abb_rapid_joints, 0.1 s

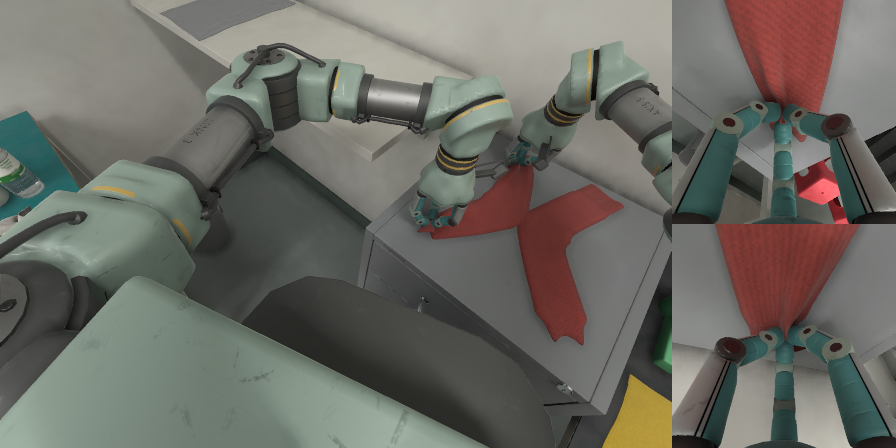R joints 83 14 -82 47 -135 91 127, 722 -154 869, 28 0 -96, 48 87 14, 1, tips 0 -8 147, 8 6 148, -6 4 148. L joints 84 13 -89 96 -129 107 -68, 470 -9 866, -2 -4 -100, -45 -89 5, 3, tips 0 6 147, 9 -6 147, -9 -7 147. Torso joints 318. Base. Camera 92 28 1341, 51 23 -83, 41 -91 0
T_ROB_R: MoveAbsJ [83.1,14.2,-81.9,47.0,-135.1,90.6,126.6], vmax, fine, tool0;
T_ROB_R: g_MoveTo 0.8;
T_ROB_R: Set_thumb [0.0,-7.6,147.4];
T_ROB_R: Set_index [8.4,5.6,148.2];
T_ROB_R: Set_middle [-6.3,4.3,148.2];
T_ROB_L: MoveAbsJ [84.2,13.5,-88.9,95.7,-128.5,106.6,-68.4], vmax, fine, tool0;
T_ROB_L: g_MoveTo 2.8;
T_ROB_L: Set_thumb [0.0,6.4,146.9];
T_ROB_L: Set_index [8.7,-6.0,147.0];
T_ROB_L: Set_middle [-9.1,-6.7,146.7];
Set_torso [318.2];
Set_base [0.0,0.0,0.0];

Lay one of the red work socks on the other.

T_ROB_R: MoveAbsJ [85.7,15.7,-81.8,49.5,-134.6,94.1,128.5], vmax, fine, tool0;
T_ROB_R: g_MoveTo 45.9;
T_ROB_R: Set_thumb [0.0,24.1,123.5];
T_ROB_R: Set_index [-29.6,-16.9,110.7];
T_ROB_R: Set_middle [30.6,-17.9,110.2];
T_ROB_L: MoveAbsJ [86.7,12.9,-86.7,95.7,-127.1,109.2,-64.4], vmax, fine, tool0;
T_ROB_L: g_MoveTo 41.0;
T_ROB_L: Set_thumb [0.0,-24.7,124.3];
T_ROB_L: Set_index [-27.4,15.7,113.1];
T_ROB_L: Set_middle [25.4,14.8,113.9];
